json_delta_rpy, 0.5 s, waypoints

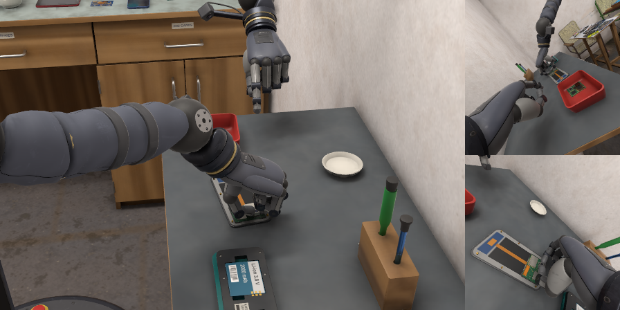R 495 -134 884, 3 1 -100, 94 34 3, 0, tips 18 35 106, 19 55 108, 7 45 63, -10 43 56, -22 42 51. L 488 131 939, 6 -34 -94, -17 92 -34, 0, tips 32 -78 94, 29 -110 121, 5 -41 64, -10 -38 59, -22 -37 55. Base. Camera 509 -868 1489, -6 83 -56, 100 7 -1

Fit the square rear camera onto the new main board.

{"right": {"position": {"x": 1.0, "y": 0.0, "z": -2.0}, "grip": 0.01, "thumb": {"thumb_x": 0.6, "thumb_y": 5.5, "thumb_z": -2.4}, "index": {"index_x": 0.7, "index_y": -5.8, "index_z": -3.2}, "middle": {"middle_x": 0.0, "middle_y": 0.0, "middle_z": -0.1}, "ring": {"ring_x": -0.1, "ring_y": 0.3, "ring_z": -0.2}, "little": {"little_x": 0.6, "little_y": -0.9, "little_z": 0.6}}, "left": {"position": {"x": 0.1, "y": 0.0, "z": 0.0}, "thumb": {"thumb_x": -0.1, "thumb_y": 0.1, "thumb_z": 0.1}, "index": {"index_x": -0.1, "index_y": 0.0, "index_z": 0.0}, "middle": {"middle_x": 0.0, "middle_y": 0.0, "middle_z": -0.1}, "ring": {"ring_x": 0.0, "ring_y": -0.1, "ring_z": 0.7}, "little": {"little_x": 0.1, "little_y": -0.1, "little_z": 0.0}}, "base": {"forward": 0.2, "left": -0.1, "turn_left": 0.0}}
